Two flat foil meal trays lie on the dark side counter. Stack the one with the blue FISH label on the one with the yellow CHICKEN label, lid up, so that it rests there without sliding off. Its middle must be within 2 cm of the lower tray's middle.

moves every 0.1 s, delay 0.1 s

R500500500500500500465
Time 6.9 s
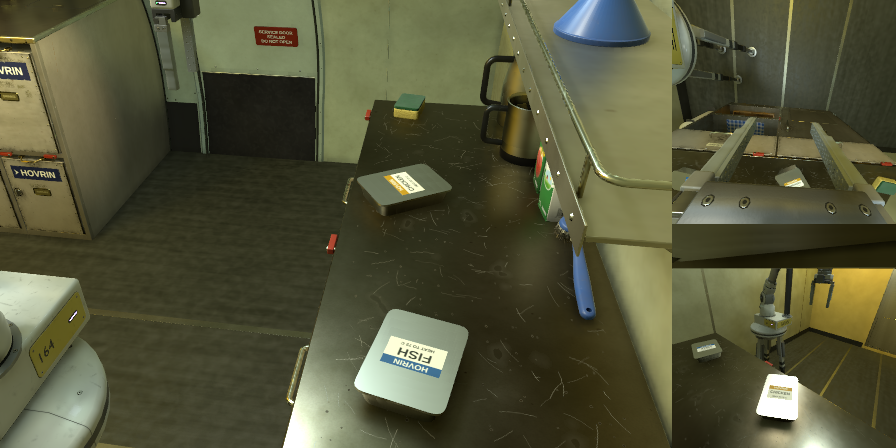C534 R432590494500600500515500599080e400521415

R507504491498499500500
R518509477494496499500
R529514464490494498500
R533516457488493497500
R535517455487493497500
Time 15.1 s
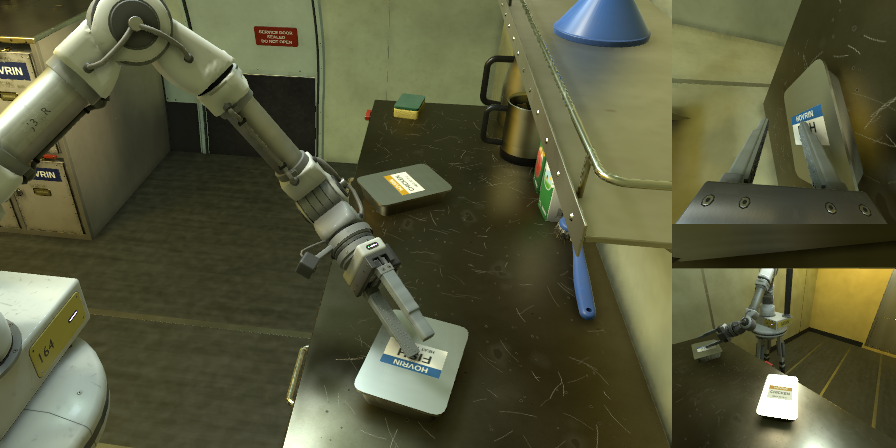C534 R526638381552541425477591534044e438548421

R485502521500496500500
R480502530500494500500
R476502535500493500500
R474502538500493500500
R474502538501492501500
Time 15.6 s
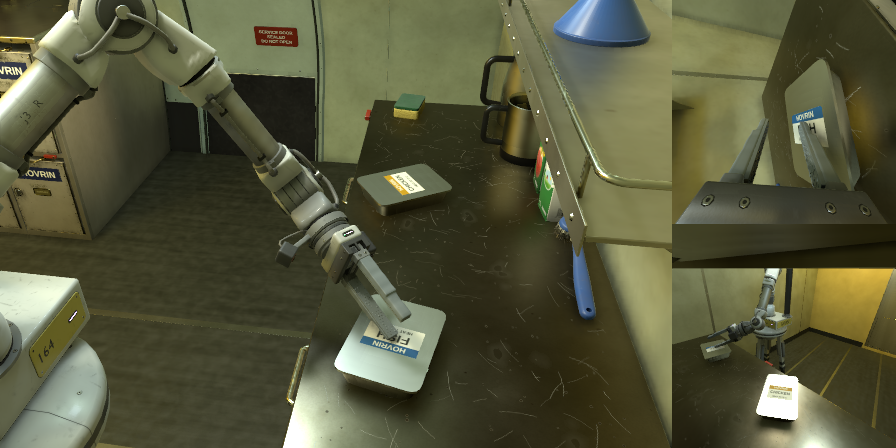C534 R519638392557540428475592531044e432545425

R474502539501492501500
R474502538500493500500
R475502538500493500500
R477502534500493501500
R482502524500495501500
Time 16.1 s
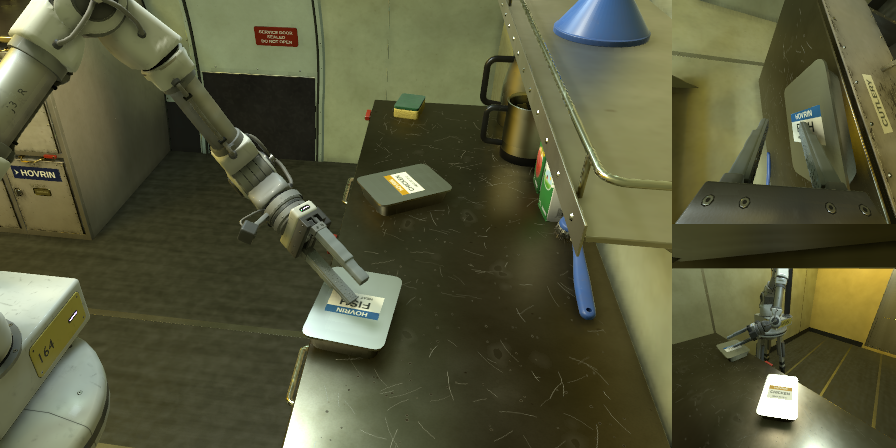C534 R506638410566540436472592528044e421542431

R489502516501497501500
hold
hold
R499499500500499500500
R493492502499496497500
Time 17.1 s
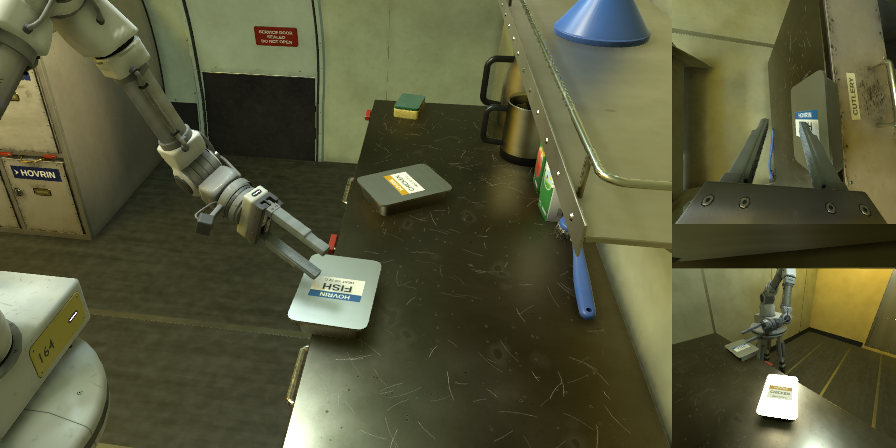C534 R492634419581530449476595518045e408537434

R475514507494485489500
R485527504494486489500
R494535502494487489500
R500535501495488490500
R510526499497491493500
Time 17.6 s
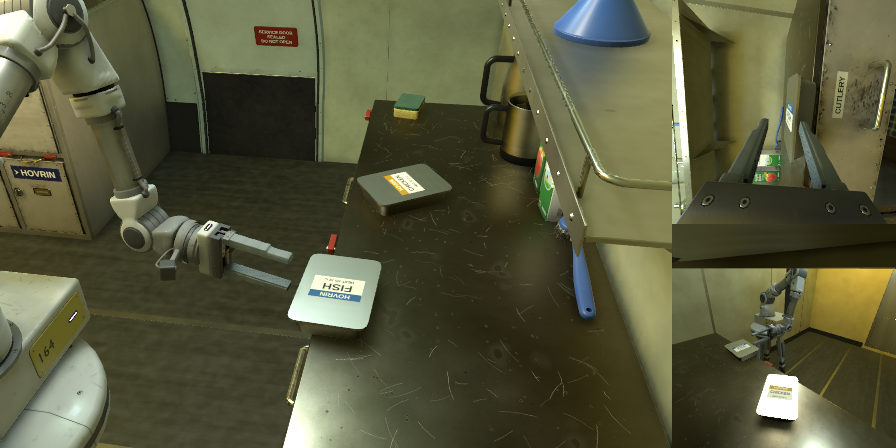C534 R481642422595508469493600504045e401555450

R519515497498494496500
R523505494
R522501495500498499500
R515500497500499500500
hold
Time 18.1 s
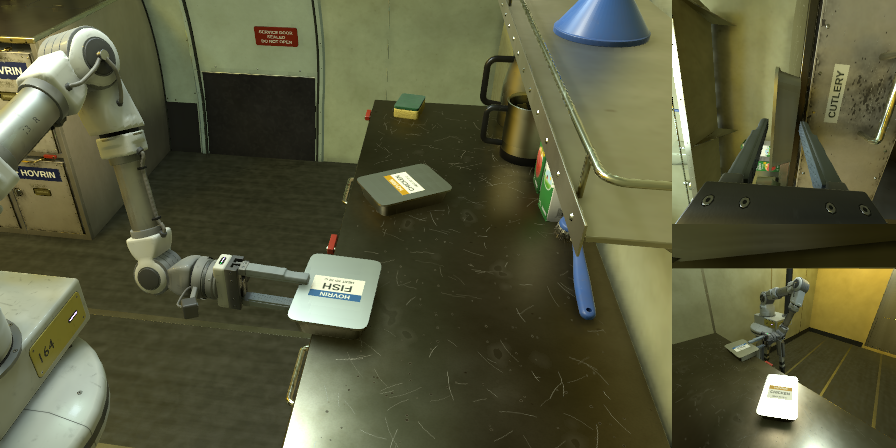C534 R489650421598500479500600500045e406570455

hold
hold
R499500500500500500497
hold
R500500500500500500497
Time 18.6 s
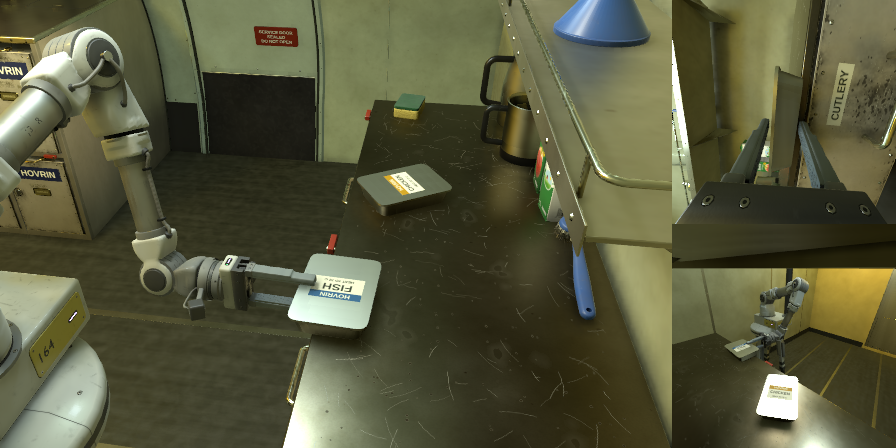C534 R491650421598500479500600500042e407570455

hold
R500500500500500500497
hold
R500500500500500500497
hold
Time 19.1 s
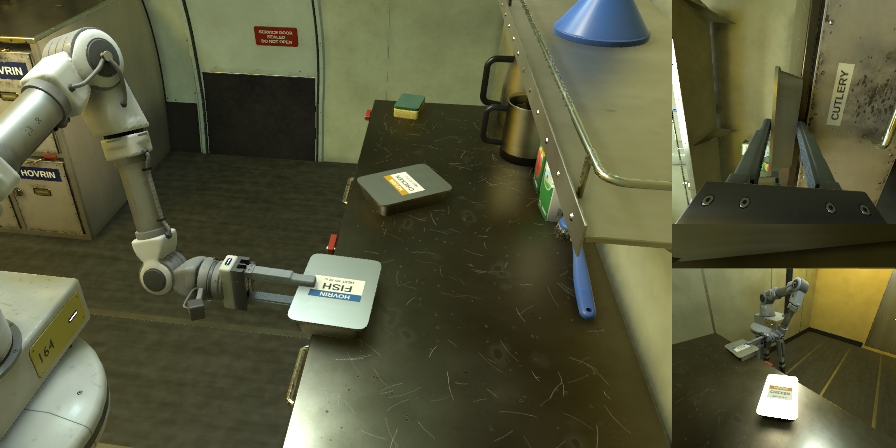C534 R491650421598500479500600500034e407570455

R500500500500500500497
hold
R500492500500500500497
R500480500
R502469506500499500497e489470491
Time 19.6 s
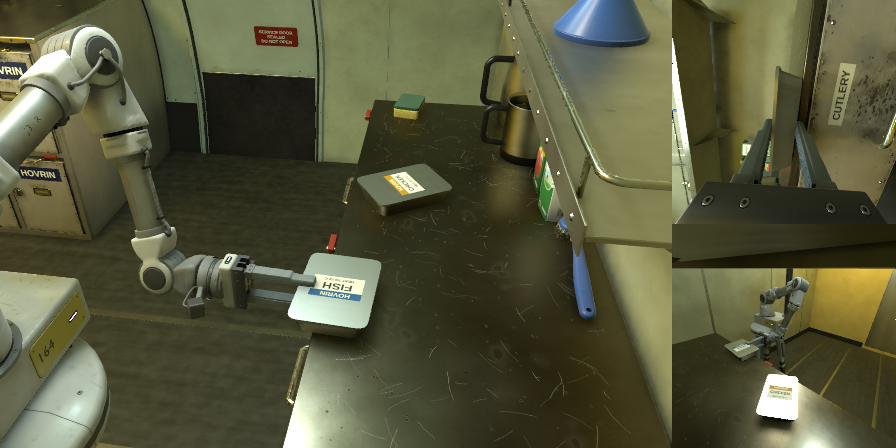C534 R491648421598500479500600500032e407569455

R506464516500496499500
R511469531500492499500
R516483545500488499500
R518494555500486499500
R518499557500485499500e499506503
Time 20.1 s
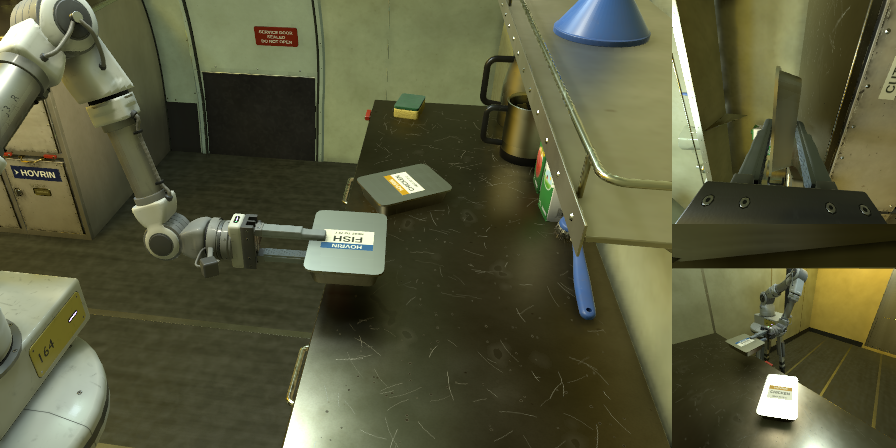C534 R496635435600501492499600500032e403555450

R518499557500485499497e500507504
R518500557500485499500e503508504
R518500557500484499500e505508503
R518500557500484500500e507509502
R517501557500485500500e508511503
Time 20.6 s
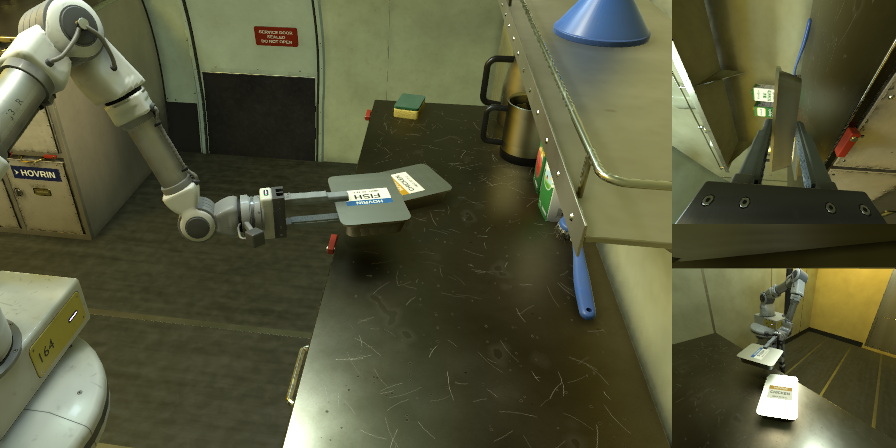C534 R505635464598500519500600500032e404558451

R517502556500486499500e510513503
R515504550500488499500e510515504
R512506539500491499500e509515504
R508505525500494500500e506511503
hold
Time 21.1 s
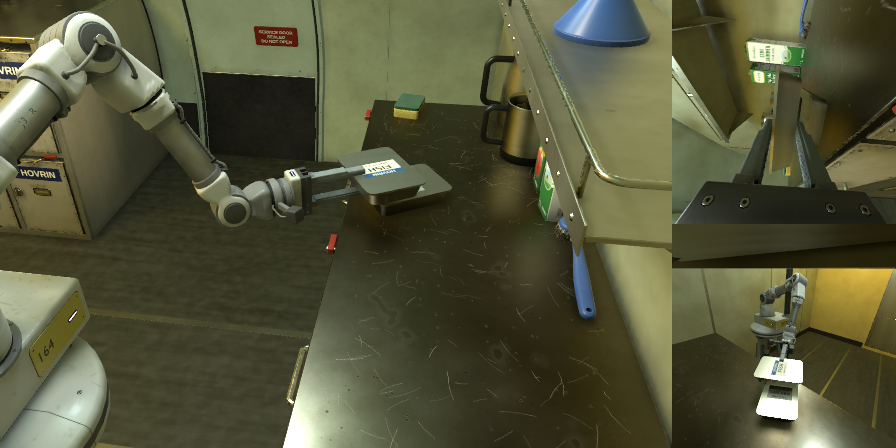C534 R512637489592500539500600500031e408564452

R501500502
hold
R500499500501500499500
hold
hold
R500505500
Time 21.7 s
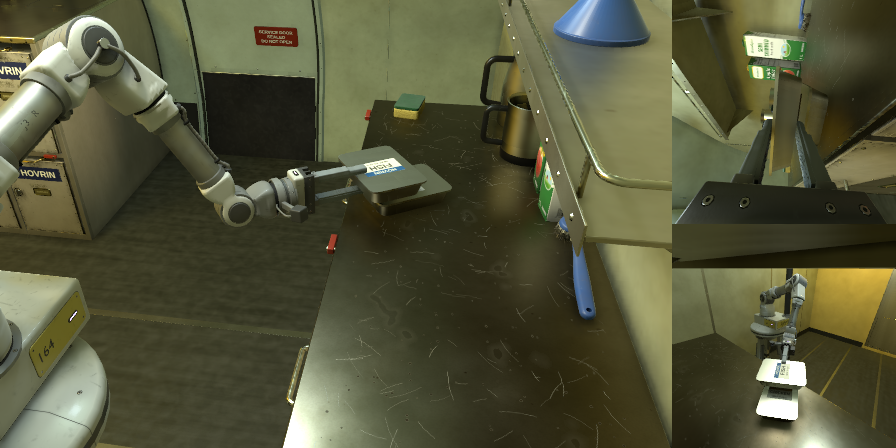C534 R512637490592500540500600500032e409566453

R500510500
R500510500
R500506500500500500513
hold
hold
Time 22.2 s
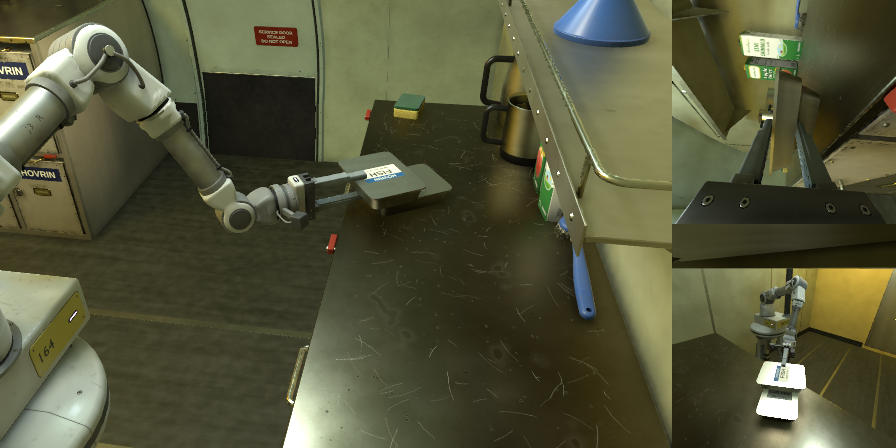C534 R512641491592500540500600500038e410568453

hold
R498501499
R490500495
R483498493
R485490494
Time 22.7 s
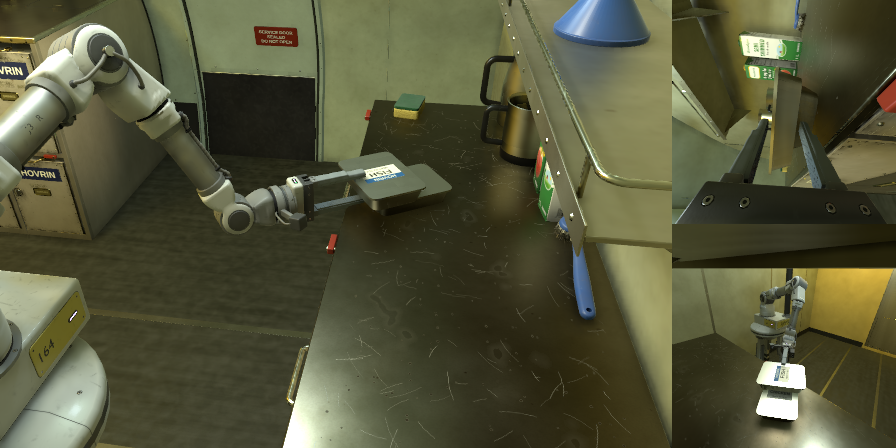C534 R511641490592500540500600500045e409568454

R492483497
R502484501
R510491504
R515497506
R515499506
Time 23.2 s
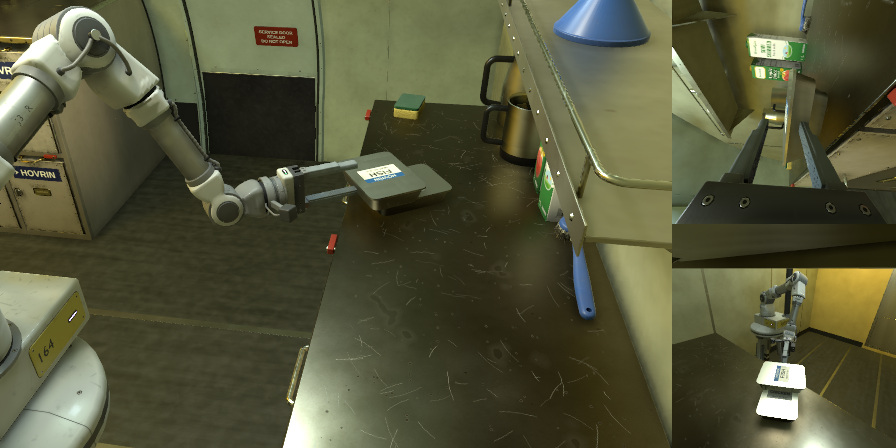C534 R508636489592500540500600500045e407562452

R515500506e505509502
R516500506e505509502
R516500506e507507500
R515500506
R514501507
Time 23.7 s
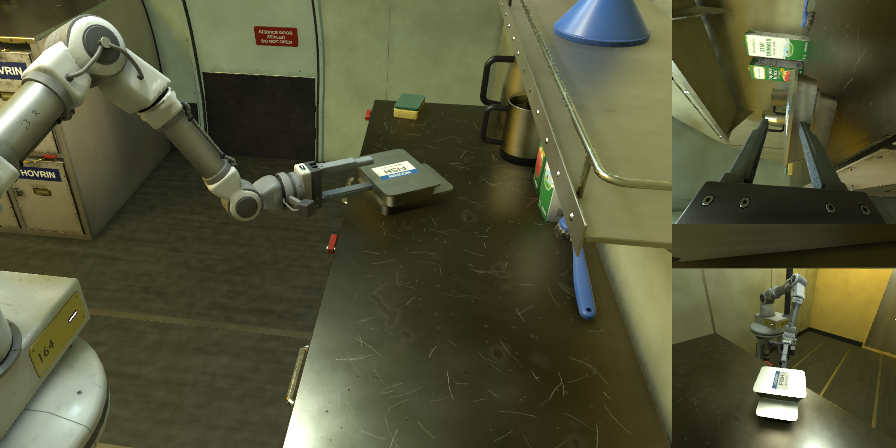C534 R516635492592500540500600500044e411566452

R513500507
R509500504
hold
R500500500
R500500500
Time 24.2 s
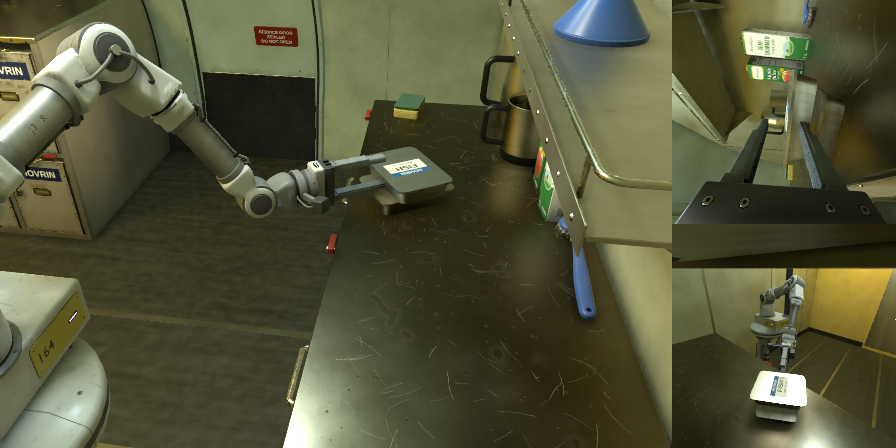C534 R521635494592500540500600500045e414568452

hold
R493498497
R480494492
R467490487500500500535
R460488483
R462488484e475479498
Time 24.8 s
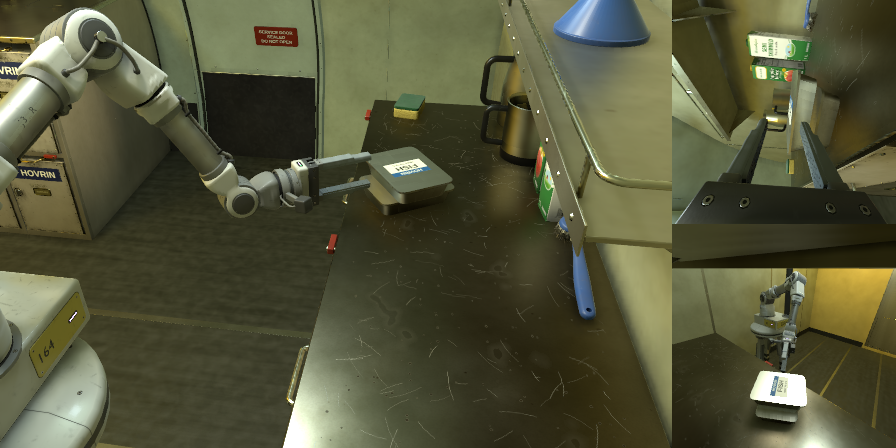C534 R512633490592501540499600500054e410563451

R468490486e479483498
R480494491
R491497496
hold
hold
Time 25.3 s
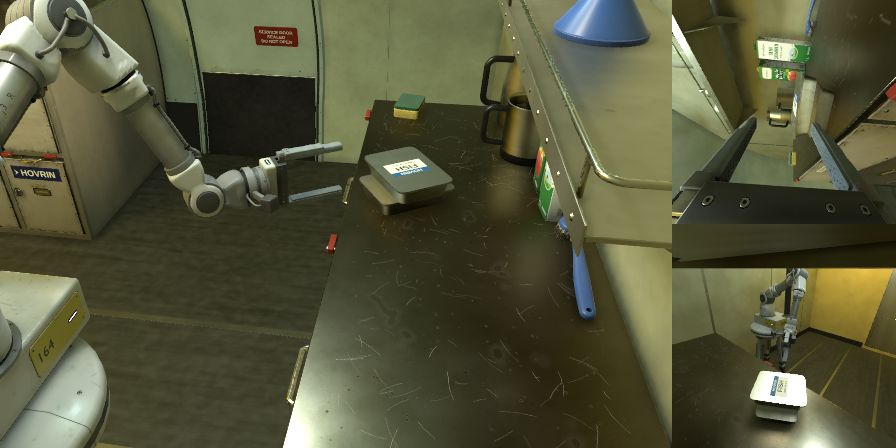C534 R501629485592500540500600500080e401555450

hold
hold
hold
hold
hold
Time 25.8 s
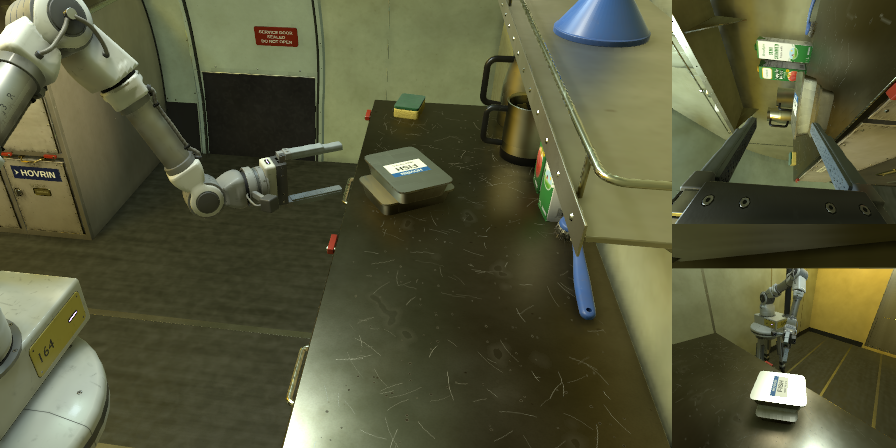C534 R501629485592500540500600500080e401555450

hold
hold
hold
hold
hold
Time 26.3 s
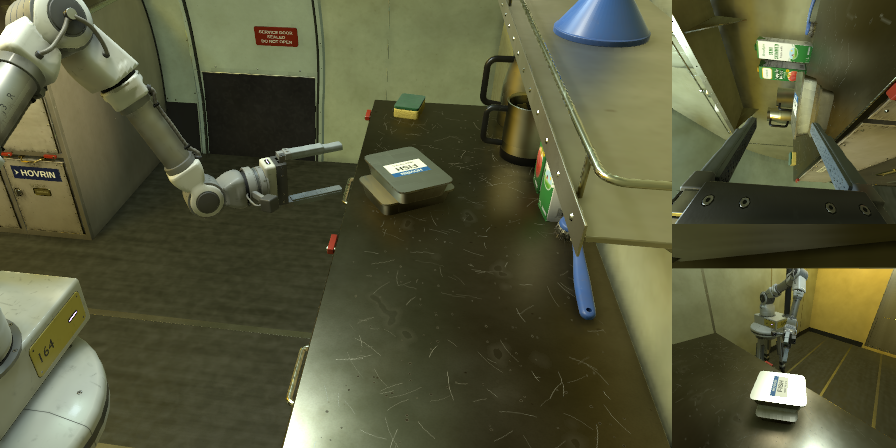C534 R501629485592500540500600500080e401555450

done
